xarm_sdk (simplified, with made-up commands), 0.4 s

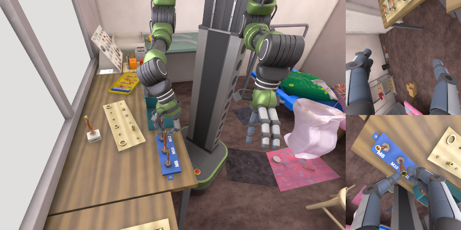R 440 96 141, 6 -8 -100, 21 -97 9, 14, tips 0 -14 145, 12 16 146, -12 19 146. L 380 389 258, 62 35 -71, -61 -35 -71, 126, tips 0 75 145, 12 -74 147, -12 -74 147. Base. Camera 759 396 601, -58 -48 -65, -65 76 1
right.set_servo_cartesian([440.3, 95.8, 141.3, 174.8, -2.3, 12.3])
right.set_gripper_position(94)
right.move_thumb(0.0, -14.0, 144.6)
right.move_index(11.5, 15.7, 146.3)
right.move_middle(-11.5, 18.5, 146.2)
left.set_servo_cartesian([379.8, 388.9, 257.7, -134.8, 0.0, -60.2])
left.set_gripper_position(850)
left.move_thumb(0.0, 75.2, 145.4)
left.move_index(11.5, -74.1, 146.5)
left.move_middle(-11.5, -74.1, 146.5)
base.move(0.0, 0.0, 0.0)

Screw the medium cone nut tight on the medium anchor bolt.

right.set_servo_cartesian([443.9, 91.7, 142.2, 176.0, -2.0, 77.1])
right.set_gripper_position(116)
right.move_thumb(0.0, -17.6, 144.7)
right.move_index(11.5, 16.9, 146.4)
right.move_middle(-11.5, 16.9, 146.2)
left.set_servo_cartesian([379.6, 388.9, 257.8, -134.8, 0.0, -60.2])
base.move(-0.1, -0.1, 0.0)
